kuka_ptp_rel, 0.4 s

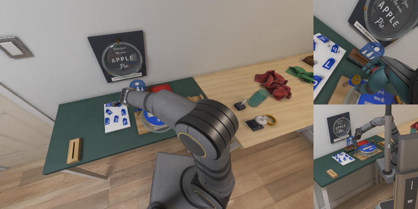R joints -58 17 -5 106 -43 38 77, 393 339 926, 0 0 -100, 99 12 0, 40, tips 12 13 104, 20 65 105, 5 65 105. Torso joints 497. Base. Camera 12 170 1460, 59 8 -80, 13 -99 0

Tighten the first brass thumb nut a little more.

PTP_REL {A1 -0.18, A2 0.80, A3 -0.27, A4 0.24, A5 -0.69, A6 -0.84, A7 0.98}
GRIP(39.8)
